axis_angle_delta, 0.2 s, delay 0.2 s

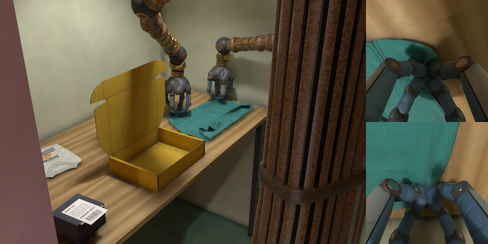R 776 -192 25, 6 3 -100, 95 -29 5, 5, tips 0 -13 175, 11 2 174, 2 12 174, -12 -1 175. L 718 79 33, 3 1 -100, 78 63 3, 7, tips 0 14 174, 12 -1 173, 1 -13 174, -12 0 174. Base. Camera -875 864 829, 80 -41 -43, -46 -89 -1

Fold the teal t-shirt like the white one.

right position: -0.7 -0.3 0.9; rotation: 0.49 -0.87 0.01 4.1; gripper: 0.0; thumb: 0.0 1.7 -1.2; index: -2.5 -0.2 -1.9; middle: -0.1 -2.6 -2.0; ring: 2.6 0.1 -2.0
left position: -1.3 -0.6 1.8; rotation: 0.55 -0.83 0.02 1.8; gripper: 0.0; thumb: 0.0 -1.4 -0.9; index: -2.2 0.1 -1.6; middle: -0.1 2.4 -1.8; ring: 2.4 0.0 -1.8
